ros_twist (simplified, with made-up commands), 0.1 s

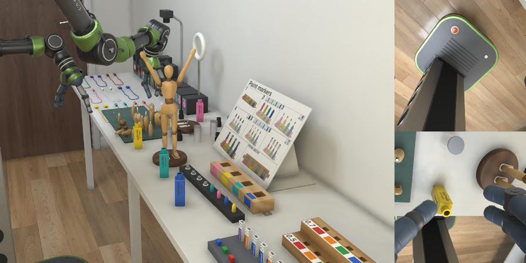R 528 76 206, -3 -34 -94, 24 -92 32, 46, tips 0 -32 146, 12 31 146, -12 31 146. L 235 161 169, 0 0 -100, 57 -82 0, 126, tips 0 75 145, 12 -74 147, -12 -74 147. Base. Camera -174 -1576 697, 45 83 -34, 88 -47 1

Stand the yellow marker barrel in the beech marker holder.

right_twist: {linear: {x: -0.158, y: -0.028, z: -0.094}, angular: {x: 0.52, y: -0.23, z: -0.88}}
right_gripper: {position: 0.046}
right_thumb: {thumb_x: 0.000, thumb_y: 0.000, thumb_z: 0.000}
right_index: {index_x: 0.000, index_y: 0.000, index_z: 0.000}
right_middle: {middle_x: 0.000, middle_y: 0.000, middle_z: 0.000}
left_twist: {linear: {x: -0.002, y: -0.004, z: 0.001}, angular: {x: 0.00, y: 0.00, z: 0.00}}
left_gripper: {position: 0.126}
left_thumb: {thumb_x: 0.000, thumb_y: 0.000, thumb_z: 0.000}
left_index: {index_x: 0.000, index_y: 0.000, index_z: 0.000}
left_middle: {middle_x: 0.000, middle_y: 0.000, middle_z: 0.000}
cmd_vel: {linear: {x: 0.000, y: 0.000}, angular: {z: 0.00}}
